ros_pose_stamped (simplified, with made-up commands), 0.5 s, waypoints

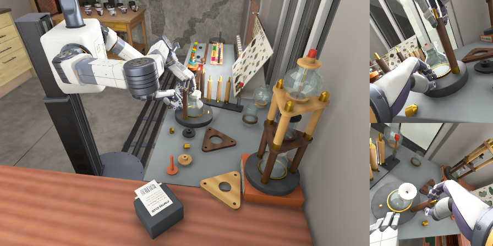R 507 -141 189, 0 0 -100, 85 -52 0, 27, tips 15 26 124, 24 69 125, 6 68 125, -10 42 56, -22 42 51. L 480 -66 47, 59 -22 -77, -81 -13 -58, 3, tips 15 -38 124, 24 -56 126, 6 -56 125, -10 -40 66, -22 -39 59. Base. Camera 425 -1056 710, 7 79 -61, 100 -9 0
right_pose: {position: {x: 0.5066, y: -0.1410, z: 0.1886}, orientation: {x: 0.873, y: 0.488, z: 0.002, w: 0.001}}
right_gripper: {position: 0.0274}
right_thumb: {thumb_x: 0.0153, thumb_y: 0.0257, thumb_z: 0.1244}
right_index: {index_x: 0.0239, index_y: 0.0685, index_z: 0.1253}
right_middle: {middle_x: 0.0060, middle_y: 0.0678, middle_z: 0.1254}
right_ring: {ring_x: -0.0101, ring_y: 0.0417, ring_z: 0.0562}
right_little: {little_x: -0.0220, little_y: 0.0421, little_z: 0.0510}
left_pose: {position: {x: 0.4801, y: -0.0661, z: 0.0471}, orientation: {x: -0.686, y: 0.645, z: -0.310, w: 0.129}}
left_gripper: {position: 0.0030}
left_thumb: {thumb_x: 0.0154, thumb_y: -0.0385, thumb_z: 0.1241}
left_index: {index_x: 0.0235, index_y: -0.0564, index_z: 0.1257}
left_middle: {middle_x: 0.0064, middle_y: -0.0565, middle_z: 0.1254}
left_ring: {ring_x: -0.0097, ring_y: -0.0403, ring_z: 0.0656}
left_little: {little_x: -0.0215, little_y: -0.0392, little_z: 0.0595}
base: {forward: 0.0000, left: 0.0000, turn_left: 0.000}

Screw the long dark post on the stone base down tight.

right_pose: {position: {x: 0.5057, y: -0.1416, z: 0.1888}, orientation: {x: 0.517, y: 0.856, z: -0.002, w: -0.001}}
right_gripper: {position: 0.0286}
right_thumb: {thumb_x: 0.0156, thumb_y: 0.0252, thumb_z: 0.1244}
right_index: {index_x: 0.0239, index_y: 0.0690, index_z: 0.1253}
right_middle: {middle_x: 0.0060, middle_y: 0.0694, middle_z: 0.1253}
right_ring: {ring_x: -0.0101, ring_y: 0.0404, ring_z: 0.0620}
right_little: {little_x: -0.0212, little_y: 0.0395, little_z: 0.0564}
left_pose: {position: {x: 0.4790, y: -0.0658, z: 0.0415}, orientation: {x: -0.687, y: 0.647, z: -0.305, w: 0.128}}
left_gripper: {position: 0.0223}
left_thumb: {thumb_x: 0.0114, thumb_y: -0.0201, thumb_z: 0.1268}
left_index: {index_x: 0.0237, index_y: -0.0570, index_z: 0.1256}
left_middle: {middle_x: 0.0064, middle_y: -0.0569, middle_z: 0.1254}
left_ring: {ring_x: -0.0097, ring_y: -0.0404, ring_z: 0.0648}
left_little: {little_x: -0.0212, little_y: -0.0385, little_z: 0.0605}
base: {forward: 0.0000, left: -0.0004, turn_left: 0.000}
